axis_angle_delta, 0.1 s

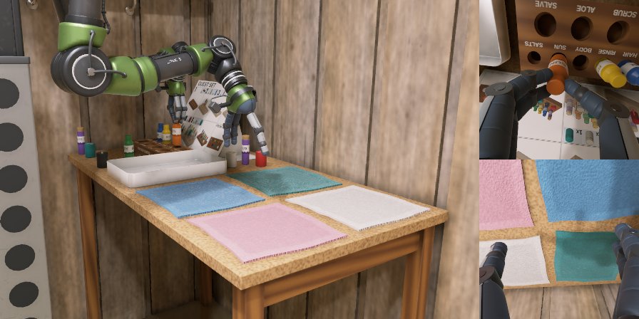R 399 -280 948, 17 0 -98, 0 100 0, 126, tips 0 -75 146, 12 74 147, -12 74 147. L 498 294 939, -1 -4 -100, 1 100 -4, 12, tips 0 13 145, 12 -16 146, -12 -16 146. Base. Camera -261 -1185 1167, 56 80 -22, 82 -58 1

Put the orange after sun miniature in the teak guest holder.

right position: 0.0 0.0 0.0; rotation: 0.69 -0.73 -0.01 0.1
left position: 0.0 0.0 -0.3; gripper: 0.0; thumb: 0.0 -1.1 -0.5; index: 0.0 0.9 -0.4; middle: 0.0 1.0 -0.4
base: 0.0 0.0 0.0
